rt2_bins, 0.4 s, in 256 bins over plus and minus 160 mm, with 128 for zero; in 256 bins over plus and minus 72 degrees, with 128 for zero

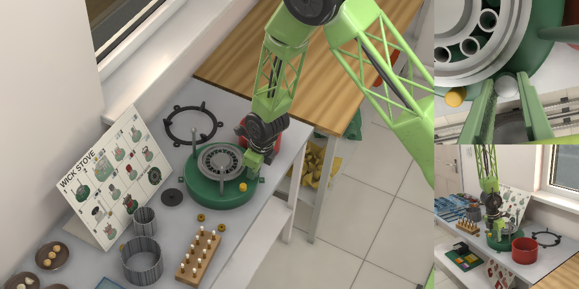R 719 -84 51, 12 -2 -99, 0 -100 2, 26. Base. Camera 247 925 1445, 33 -57 -75, -86 -51 0

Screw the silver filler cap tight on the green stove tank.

0 127 128 127 130 128 105 213 128 128 128
